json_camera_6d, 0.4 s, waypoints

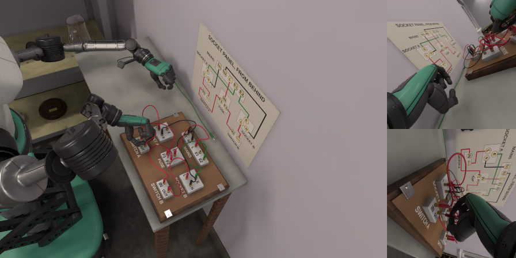R -159 55 944, 38 89 25, 83 -45 34, 0, tips 16 38 106, 19 54 108, 6 45 63, -10 43 56, -22 42 51. L -104 -161 1124, 38 77 52, -72 -11 69, 5, tips 18 -33 106, 18 -62 108, 6 -43 74, -10 -40 66, -21 -39 60. Base. Camera 900, 10 -57 -82
{"right": {"position": [-0.159, 0.055, 0.944], "rotation": [-0.415, -0.077, 0.906, 0.826, -0.451, 0.340], "gripper": 0.000, "thumb": [0.016, 0.038, 0.106], "index": [0.019, 0.054, 0.108], "middle": [0.006, 0.045, 0.063], "ring": [-0.010, 0.043, 0.056], "little": [-0.022, 0.042, 0.051]}, "left": {"position": [-0.104, -0.161, 1.124], "rotation": [-0.588, 0.628, -0.510, -0.717, -0.112, 0.688], "gripper": 0.005, "thumb": [0.018, -0.033, 0.106], "index": [0.018, -0.062, 0.108], "middle": [0.006, -0.043, 0.074], "ring": [-0.010, -0.040, 0.066], "little": [-0.021, -0.039, 0.060]}, "base": [0.000, 0.000, 0.000]}

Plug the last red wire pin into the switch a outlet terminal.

{"right": {"position": [-0.166, 0.048, 0.948], "rotation": [-0.414, -0.224, 0.882, 0.828, -0.495, 0.263], "gripper": 0.000, "thumb": [0.018, 0.043, 0.104], "index": [0.020, 0.047, 0.104], "middle": [0.006, 0.045, 0.063], "ring": [-0.010, 0.043, 0.056], "little": [-0.022, 0.042, 0.051]}, "left": {"position": [-0.104, -0.161, 1.124], "rotation": [-0.588, 0.628, -0.510, -0.717, -0.112, 0.688], "gripper": 0.004, "thumb": [0.018, -0.033, 0.106], "index": [0.018, -0.062, 0.108], "middle": [0.007, -0.044, 0.074], "ring": [-0.010, -0.040, 0.066], "little": [-0.021, -0.039, 0.060]}, "base": [0.000, 0.000, 0.001]}
